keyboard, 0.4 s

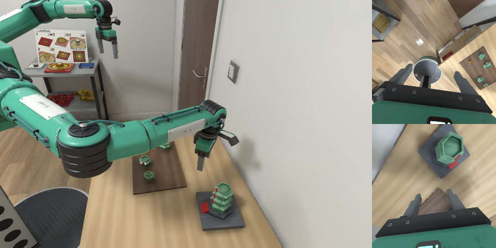R 107 542 551, 0 100 0, -41 0 -91, 67. L -386 338 1101, 0 100 0, 79 0 -61, 110. Base. Camera 706, 4 57 82, 100 -7 0

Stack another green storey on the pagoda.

R> a52 f17 w74 e1
